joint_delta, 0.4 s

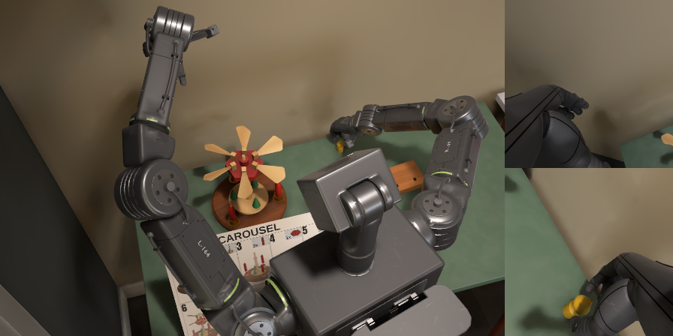R joints 84 56 -122 81 67 -19 36, 579 -355 38, 0 0 -100, 98 18 0, 21, tips 13 16 104, 12 63 106, 5 37 63, -8 33 56, -18 33 50. L joints 145 16 -121 62 118 -77 38, 582 100 587, 0 0 -100, -100 0 0, 81, tips 13 10 103, 18 -89 104, 3 -90 105, -11 -90 102, -24 -88 86. Torso joints 724. Base. Camera -310 340 1439, 54 -24 -80, -48 -87 -6

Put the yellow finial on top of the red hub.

R481492506486486511511490t500507500i500492500m500500499r500500500l500500500 B500500500
